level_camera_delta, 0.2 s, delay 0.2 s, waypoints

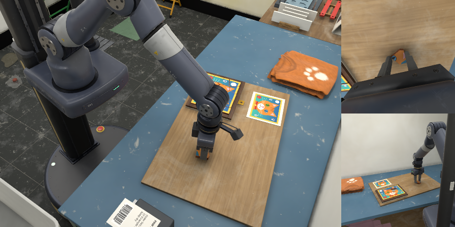R 110 763 518, 0 100 0, -23 0 -97, 38. Base. Camera 798, 0 75 66, 100 0 0

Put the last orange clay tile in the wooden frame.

R511470536500481500497 B500500500
